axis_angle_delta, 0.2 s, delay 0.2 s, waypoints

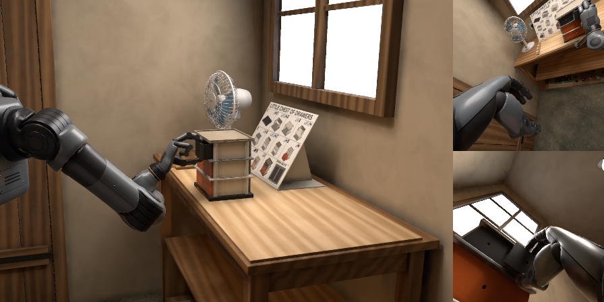R 592 -440 926, 49 -87 2, 0 2 100, 51, tips 18 11 124, 26 78 125, 6 78 125, -14 43 56. L 460 170 1018, 0 0 -100, -91 42 0, 50, tips 17 -13 123, 27 -80 124, 6 -80 124, -13 -40 67. Base. Camera -933 -874 1262, 95 21 -21, 22 -98 1

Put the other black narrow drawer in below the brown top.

right position: 0.0 0.0 0.0; gripper: 6.3; thumb: 0.0 -0.4 0.0; index: 0.1 0.7 0.0; middle: 0.0 0.7 0.0; ring: 0.0 -0.1 0.5
left position: 0.0 0.0 0.0; rotation: -0.60 0.80 -0.07 0.3; gripper: 5.1; thumb: 0.1 -0.1 0.0; index: 0.0 0.0 0.0; middle: 0.0 -0.1 0.0; ring: 0.0 0.0 0.0
